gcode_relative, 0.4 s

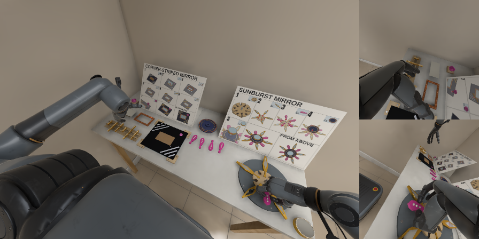R 394 -192 38, 2 6 -100, 13 99 6, 7, tips 17 29 108, 25 59 109, 6 45 64, -13 42 57. L 375 509 164, 70 7 -71, 53 -72 45, 96, tips 17 13 122, 29 -106 123, 6 -107 125, -18 -107 121. Base. Camera 117 42 612, 57 36 -74, 54 -84 0

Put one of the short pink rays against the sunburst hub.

T1 G91 G1 X-0.7 Y-0.4 Z-6.8 A0.0 B0.0 C0.0 S0.0
